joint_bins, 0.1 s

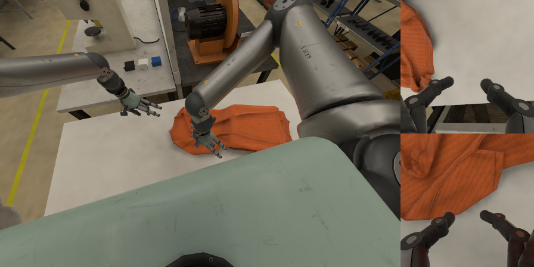R joints 98 18 -125 127 -64 -15 -29, 353 -106 119, 6 -6 -100, -72 -69 0, 37, tips 0 -28 145, 23 103 129, 0 27 146, -23 102 130. L joints 97 23 -126 74 -52 25 33, 608 158 134, -7 -19 -98, 37 91 -21, 40, tips 0 29 145, 23 -103 129, 0 -28 147, -23 -103 129. Torso joints 853. Base. Camera 116 -18 738, 42 -13 -90, -29 -96 0

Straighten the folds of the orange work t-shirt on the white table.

127 133 127 132 130 127 126 75 128 128 128 128 128 128 128 128 128 128 128 128 128 128 128 128 128 128 128 82 128 128 128 128 128 128 128 128 128 128 128 128 128 128 128 128
